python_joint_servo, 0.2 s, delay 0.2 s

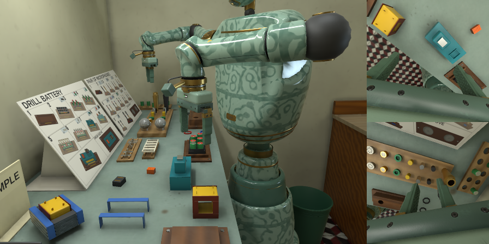R joints 68 114 -65 115 130 -99 34, 276 -550 1011, 0 1 -100, -1 -100 -1, 35. L joints 101 50 -98 113 121 -101 95, 449 219 960, 0 0 -100, 0 -100 0, 110. Torso joints 312. Base. Camera 789 810 1198, -44 -85 -29, -88 47 -3
right.servo_j([1.181, 1.990, -1.131, 2.007, 2.274, -1.725, 0.593])
right.gripper.move(0.035)
left.servo_j([1.771, 0.871, -1.716, 1.978, 2.111, -1.763, 1.649])
left.gripper.move(0.110)
torso.move(0.312)
base.move(0.000, 0.000, 0.000)

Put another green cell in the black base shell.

right.servo_j([1.258, 2.044, -1.254, 1.730, 2.294, -1.744, 0.255])
left.servo_j([1.773, 0.871, -1.716, 1.978, 2.113, -1.765, 1.651])
